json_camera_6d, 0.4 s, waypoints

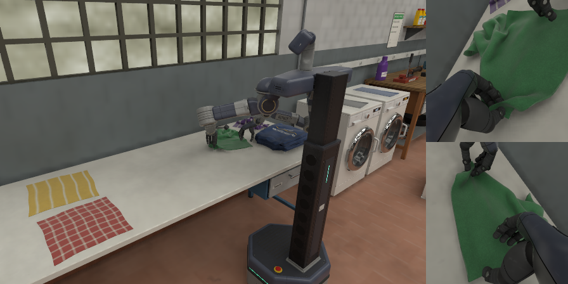R 226 -20 1974, -3 91 40, -93 -18 33, 52, tips 15 13 124, 21 80 126, 4 80 125, -13 81 122, -28 83 110. L 8 23 1921, 0 91 42, -12 42 -90, 1, tips 17 -43 122, 21 -60 125, 4 -58 125, -13 -54 121, -28 -56 109. Base. Camera 1611, 0 -92 -40
{"right": {"position": [0.226, -0.020, 1.974], "rotation": [-0.375, 0.363, -0.853, -0.927, -0.179, 0.331], "gripper": 0.052, "thumb": [0.015, 0.013, 0.124], "index": [0.021, 0.080, 0.126], "middle": [0.004, 0.080, 0.125], "ring": [-0.013, 0.081, 0.122], "little": [-0.028, 0.083, 0.110]}, "left": {"position": [0.008, 0.023, 1.921], "rotation": [0.993, 0.046, -0.106, -0.116, 0.420, -0.900], "gripper": 0.001, "thumb": [0.017, -0.043, 0.122], "index": [0.021, -0.060, 0.125], "middle": [0.004, -0.058, 0.125], "ring": [-0.013, -0.054, 0.121], "little": [-0.028, -0.056, 0.109]}, "base": [0.000, 0.000, 0.000]}

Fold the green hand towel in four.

{"right": {"position": [0.229, -0.002, 1.971], "rotation": [-0.399, 0.360, -0.843, -0.917, -0.181, 0.356], "gripper": 0.052, "thumb": [0.015, 0.013, 0.124], "index": [0.021, 0.080, 0.126], "middle": [0.004, 0.080, 0.125], "ring": [-0.013, 0.081, 0.122], "little": [-0.028, 0.083, 0.110]}, "left": {"position": [0.008, 0.023, 1.921], "rotation": [0.993, 0.046, -0.106, -0.115, 0.420, -0.900], "gripper": 0.000, "thumb": [0.020, -0.069, 0.108], "index": [0.020, -0.042, 0.118], "middle": [0.005, -0.050, 0.121], "ring": [-0.013, -0.055, 0.121], "little": [-0.028, -0.056, 0.109]}, "base": [0.000, 0.000, 0.000]}
